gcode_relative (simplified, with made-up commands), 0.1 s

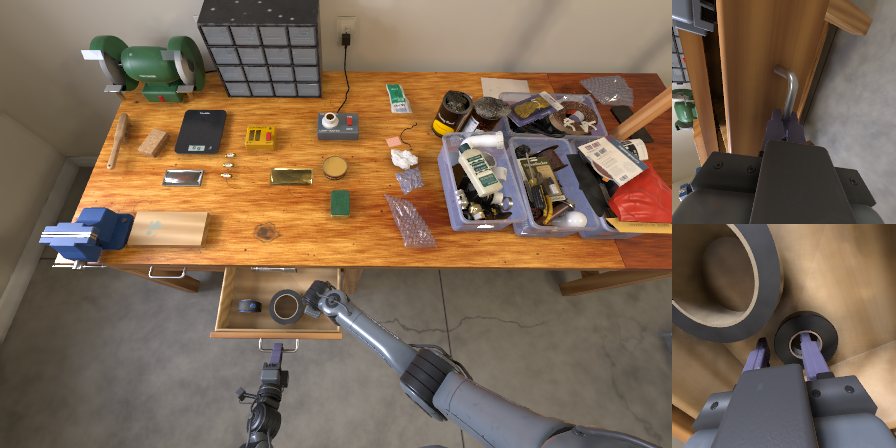R 346 42 15, 0 10 -100, 87 -50 -4, 45. L 226 179 34, 81 -12 -57, -56 8 -82, 10. Base. Head -8 67. Camera 218 -9 1020, 39 -6 -92, -15 -99 0

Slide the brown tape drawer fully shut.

T1 G91 G1 X-0.1 Y-0.4 Z1.2
T2 G91 G1 X0.0 Y0.0 Z0.0 A0.0 B0.0 C0.0 S0.2
